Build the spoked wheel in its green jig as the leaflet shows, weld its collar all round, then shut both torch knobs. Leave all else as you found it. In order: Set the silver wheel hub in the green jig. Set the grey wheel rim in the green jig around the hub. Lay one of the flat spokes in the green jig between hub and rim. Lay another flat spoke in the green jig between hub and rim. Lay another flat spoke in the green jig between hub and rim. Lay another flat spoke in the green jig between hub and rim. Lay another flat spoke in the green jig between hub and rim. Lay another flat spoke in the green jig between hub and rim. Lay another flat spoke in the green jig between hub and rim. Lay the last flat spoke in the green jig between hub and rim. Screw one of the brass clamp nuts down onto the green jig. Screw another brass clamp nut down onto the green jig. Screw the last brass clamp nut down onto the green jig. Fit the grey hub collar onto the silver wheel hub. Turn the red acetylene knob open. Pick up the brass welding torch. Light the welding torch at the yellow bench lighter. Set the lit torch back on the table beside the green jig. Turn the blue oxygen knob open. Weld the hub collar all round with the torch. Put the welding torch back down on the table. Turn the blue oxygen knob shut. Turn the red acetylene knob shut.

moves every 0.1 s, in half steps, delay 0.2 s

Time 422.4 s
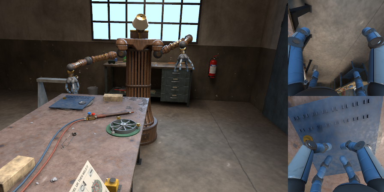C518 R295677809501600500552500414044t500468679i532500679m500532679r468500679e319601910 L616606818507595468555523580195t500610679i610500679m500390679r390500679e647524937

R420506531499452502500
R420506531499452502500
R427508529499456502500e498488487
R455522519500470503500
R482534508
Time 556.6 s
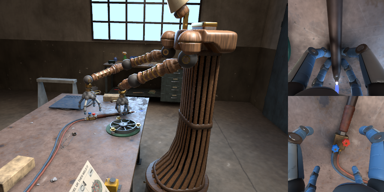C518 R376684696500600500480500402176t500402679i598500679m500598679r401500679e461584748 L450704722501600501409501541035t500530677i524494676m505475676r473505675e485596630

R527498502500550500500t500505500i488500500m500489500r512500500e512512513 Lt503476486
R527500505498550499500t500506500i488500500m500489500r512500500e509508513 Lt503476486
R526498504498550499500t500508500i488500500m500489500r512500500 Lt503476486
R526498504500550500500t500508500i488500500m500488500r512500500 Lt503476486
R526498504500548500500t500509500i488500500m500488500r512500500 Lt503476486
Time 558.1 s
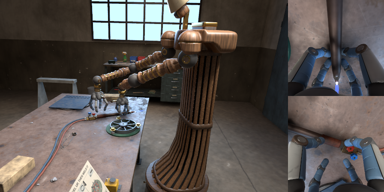C518 R395685700500600500401500510086t500443679i549500679m500549679r450500679e476595763 L450704722501600501409501541035t500530677i524494676m505475676r473505675e485596630

R518530500500530500500t500503500i499500500m500499500r501500500 Lt503476486
R513538500500518500500t500505499i496500499m500495499r505500499e505520488 Lt503476486
R506540500500508500500t500511498i488500496m500488496r512500496 Lt503476486
R503538497500502500500t500501501i504500501m500504501r496500501 Lt503476486
R504536498t500499501 Lt503476486
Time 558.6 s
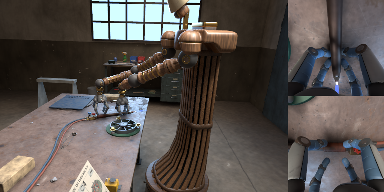C518 R399694701500600500408500539071t500452678i543500678m500542678r457500678e481603763 L450704722501600501409501541035t500530677i524494676m505475676r473505675e485596630

R503530500 Lt503476486
R503524500e492500491 Lt503476486
R503518497t500503500i497500500m500496500r504500500e488492492 Lt503476486
R501506498t500504500i496500500e491494495 Lt503476486
Rt500504500i496500500m500495500r505500500 Lt503476486
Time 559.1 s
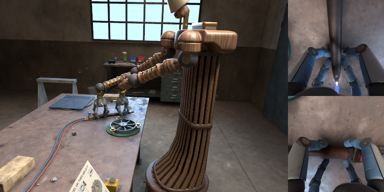C518 R399704701500600500408500539073t500454679i546500679m500546679r454500679e481606760 L450704722501600501409501541035t500530677i524494676m505475676r473505675e485596630

Rt500504500i496500500m500495500r505500500 Lt503476486
Rt500504500i496500500m500495500r505500500 Lt503476486
Rt500504500i496500500m500495500r505500500 Lt503476486
Rt500504500i496500500m501500500r500499500 Lt503476486
Rt500504501i496500501r499500500 Lt503476486
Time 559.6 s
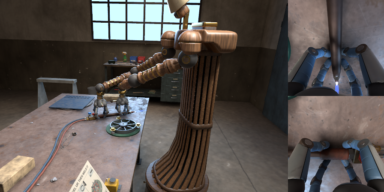C518 R399704701500600500408500539060t500460678i540500678m499539679r460500679e481605760 L450704722501600501409501541035t500530677i524494676m505475676r473505675e485596630

Rt500499500i496500500 Lt503476486
Ri495500500 Lt503476486
Rt500504499i496500499m501495499r505499499 Lt503476486
Rt500515495i482500492m501480492r520499492 Lt503476486
Rt500524490i469501483m501467484r533499484 Lt503476486
Rt500527486i463502478m501462479r538499479 Lt503476486
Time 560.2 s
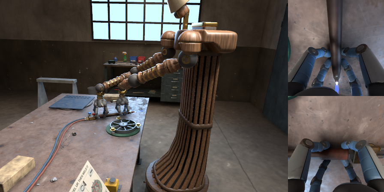C518 R399704701500600500408500539059t500462679i536499679m499540679r460501679e481605760 L450704722501600501409501541035t500530677i524494676m505475676r473505675e485596630

Ri469505481m505466481r534495481 Lt503476486
Ri473509484m510470483r530490483 Lt503476486
Ri475511485m512471483r529487483 Lt503476486
Ri475512485m513471483r529486483 Lt503476486
Ri475513485r529485483 Lt503476486
R500488500i475514485m514471483r529484483 L504490498t503476486
R500472500m515471483r529482483 L504474498t503476486
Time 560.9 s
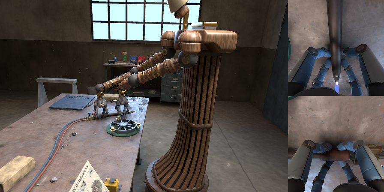C518 R400704701501600500408501540043t500468677i526494675m493531676r469508676e481606760 L450704722501600501409501541035t500530677i524494676m505475676r473505675e485596630

R501452498i475515485r529481483 L504458495t503476486
R500436497500500503500t499524487i474516485m516470483r529480483 L504448493500498503500t503476486
R499416492499502507500t499523487i474517484m517470482e497474521 L503440487498500506500t503476486
R499396486497502513500t499523487i474518484r529478483e501468530 L503432479495502509500t503476486
R497382482494504516500i474519483m518471482r529477482e505468534 L504426471494502516500t503476486
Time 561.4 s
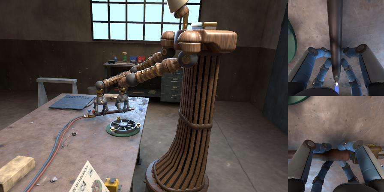C518 R400695701499600500409500541043t500468677i527494675m493531676r469507676e481603762 L450695721500600501409499541035t500530677i524494676m505475676r473505675e482593626

R501378477493506520500e508472533 L505426464491504519500t503476486
R503378476493506523500t499524486i474521483m519471482r528475482e509474532 L503430460491506519500t503476486
R502380473492506522500e507476525 L500434457493506520500t503476486
R502388470492506522500t499524486i473522482m520471482e504478520 L499442452492504522500t503476486
R501396469493506523500t499524486i474523483e500482513 L496450449492504522500t503476486
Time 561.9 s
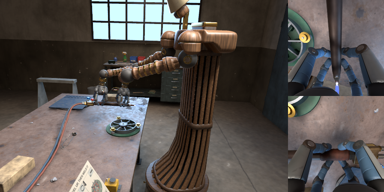C518 R399666694482598495412486545043t500468677i527494675m493531676r469507676e484596772 L449676712482598496413486547035t500530677i524494676m504475676r473505675e473583615

R500406466496508523500e496488505 L493458444493506520500t503476486e482466466
R497418461496510523500t499524486i474525483m522471482e491492495 L488470437493508520500t503476486e483468459
R495428454496508523500t499525486e486496488 L484478433493506520500t503476486
R497434452496508523500t499525486m523470481e483496486 L484484430494506522500t503476486
R499438452496508523500t499525486e483498483 L484486430494506522500t503476486
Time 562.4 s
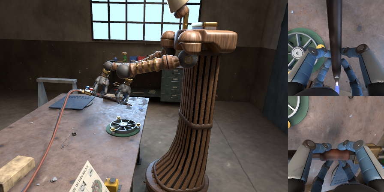C518 R397642682460591492421470553044t500468677i527494676m494531676r469506676e483593773 L444664695460591493422470555035t500530677i524494676m504475676r473505675e466571600

R504440453496510523500t498525486m524470481e483500480 L485488432496506520500t503476486
R505442454496510523500t498525486r527475483e481500479 L486488430496508520500t503476486
R508442451496508523500t498525486m525470481e480502475 L486488430494508522500t503476486
R511444451496508523500t498525486e478504470 L486490430494506522500t503476486
R513446451497508524500t498525486e478504468 L486490430494506522500t503476486
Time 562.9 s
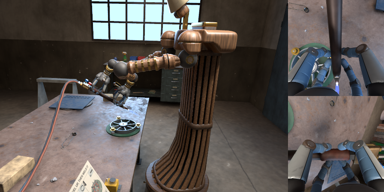C518 R396630670443582492432458560044t500468677i527494676m494531676r469506676e479593769 L439661679444582494433458561035t500530677i524494676m504475676r473505675e464567588

R515450452497508524500t498525486e478502468 L489490433494506522500t503476486
R517456459497508521500t498525486e479502469 L491492440497506519500t503476486
R513468469497506516500t498525486e484504476 L494498452498504514500t503476486
R509488484499504510500t498525485e493504486 L497508473498500509500t503476486
R505500497500502506500t498525485e501504496 L501514490t503476486
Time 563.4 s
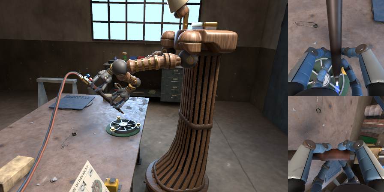C518 R398619656428569494446448567043t500468677i527493676m494531676r469506676e473595759 L435659661428569497447448567035t500530677i524494676m504475676r473505675e464562574

R506498502t498525485r528475483e502502501 L501508498t503476486
Rt498526485e499500502 L501502498t503476486
Rt498526485 Lt503476486
Rt498526485 Lt503476486
Rt498526485 Lt503476486
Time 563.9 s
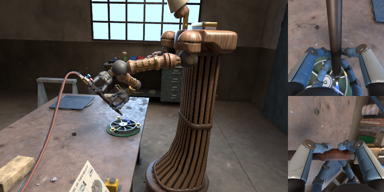C518 R398621656426567495447448567044t500468677i527493676m494531676r469506676e473596758 L434661660427568496448448568035t500530677i524494676m504475676r473505675e464563574

R503488503t498526485 Lt503476486
Rt498526485m524471481 Lt503476486
Rt498526485 Lt503476486
Rt498526485r528475482 Lt503476486
Rt498526485 Lt503476486
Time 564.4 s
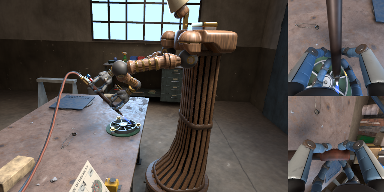C518 R398621656426567495447448567044t500468677i527493676m494531676r469506676e473596758 L434661660427568496448448568035t500530677i524494676m504475676r473505675e464563574

Rt498526485 Lt503476486
Rt498526484 Lt503476486
Rt498526484 Lt503476486
Rt498526484 Lt503476486
Rt498526485 Lt503476486
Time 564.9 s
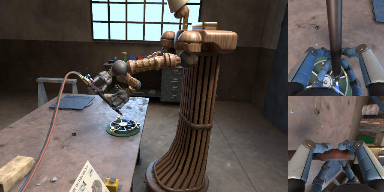C518 R398621656426567495447448567044t500468677i527493676m494531676r469506676e473596758 L434661660427568496448448568035t500530677i524494676m504475676r473505675e464563574

R504492498t498526485 L502502494t503476486
R504500490t498526485 L502510486t503476486
R504506483t498526485 L501516477t503476486
R504510480t498526484 L501520474t503476486
R504510480t498526484e493504483 L503520476t503476486
R504510480t498526484e493502483 L501520477t503476486
R503510484t498527484e495504485 L501520480t503476486
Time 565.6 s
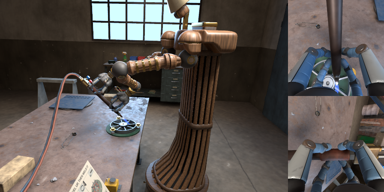C518 R398625652426567495447448567044t500468677i527494676m494531676r469506676e472598755 L434664656427568496448448568035t500530677i524494676m504475676r473505675e464564571

R504508490t497527484r529475482e498506490 L503518487t503476486
R504506495t497527484e500504494 L502516491t503476486
R504504498t497527484e500502497 L501514496t503476486
R504500501t497527484e500502500 L503510497t503476486
Rt497527484 L503504500t503476486
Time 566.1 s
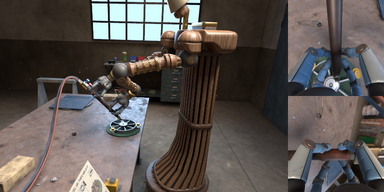C518 R398630648426567495448448567044t500468677i527494676m494531676r469506676e472601752 L434670652427568496448448568035t500530677i524494676m505475676r473505675e465568569

Rt497527484 Lt503476486
R502488501t497527484 L501498498t503476486
Rt497527484 L500498497t503476486
R502488501t497527484 Lt503476486
R500488500t497527484 L498498499t503476486
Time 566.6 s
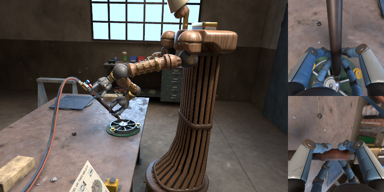C518 R398632648426567495448448567044t500468677i527494676m494531676r469506676e472601752 L434672652427568496448448568035t500530677i524494676m505475676r473505675e465568569

Rt497527484 L498498499t503476486
R502488501t497527484 L498498499t503476486
R502486501t497526484 Lt503476486
R502486501t497526484 L498496499t503476486
R500488500t497527484 Lt503476486
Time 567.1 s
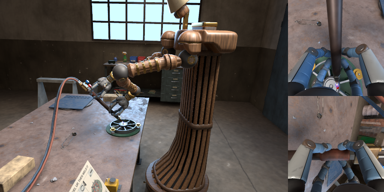C518 R397632648426567495448448567044t500468677i527494676m494531676r469506676e472601751 L433672652427568496448449568035t500530677i524494676m504475676r473505675e465568569

Rt497527484 L500498497t503476486
Rt497526484 L500498497t503476486
R503486500t497526484 L498498499t503476486
R500486500t497526484 L498498499t503476486
Rt497527484 Lt503476486
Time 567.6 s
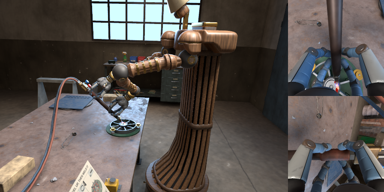C518 R396632648426567495448448567044t500468677i527494676m494531676r469506676e472601751 L433672651427568496448449568035t500530677i524494676m505475676r473505675e465568569

R503488500t497527485 L500498497t503476486
R503488500t497527485 Lt503476486
R501488498t497527484 L500498497t503476486
Rt497527484 Lt503476486
R500488500t497527484 L498498499t503476486
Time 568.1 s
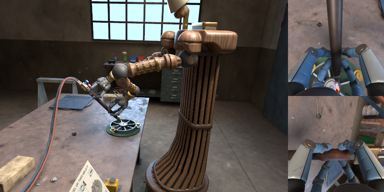C518 R396632648426567495448448567044t500468677i527494676m494531676r469506676e472601751 L432672651427568496448449568035t500530677i524494676m505475676r473505675e465568569

Rt497527484 Lt503476486
Rt497527484 L500496497t503476486
R503488500t497527484 Lt503476486
R501488498t497527484 L500498497t503476486
Rt497527484 L500498497t503476486
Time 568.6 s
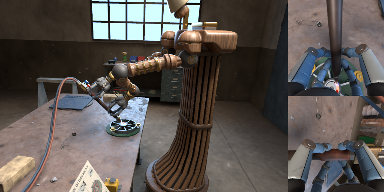C518 R395632647426567495448448567044t500468677i527494676m494531676r469506676e472601751 L431672651427568496448449568035t500530677i524494676m505475676r473505675e465567568

R503488500t497527484 L500498497t503476486
R501488498t497527484 Lt503476486
Rt497527484 L500496497t503476486
Rt497526485 Lt503476486
R503488500t497526485 L500498497t503476486
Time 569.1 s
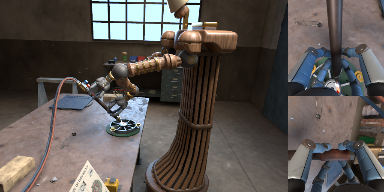C518 R394632647426567495448448567044t500468677i527494676m494531676r469506676e471601750 L431672651427568496448449568035t500530677i524494676m505475676r473505675e465567568

R501488498t497527485 L500498497t503476486
Rt497527484e494490498 L500498497t503476486
Rt497527484 L500498497t503476486
R503488500t497526484 L500498497t503476486
R501488498t497527484 L500498497t503476486
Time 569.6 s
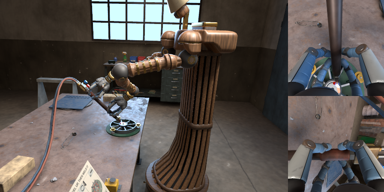C518 R394632647426567495448448567044t500468677i527494676m494531676r469506676e471601750 L430672650427568496448449568035t500530677i524494676m505475676r473505675e465567567

Rt497527485 Lt503476486
R503488500t497526485 L500498497t503476486
R503488500t497526484 L500498497t503476486
R501488498t497526484 L500496497t503476486
Rt497527485 L500496497t503476486
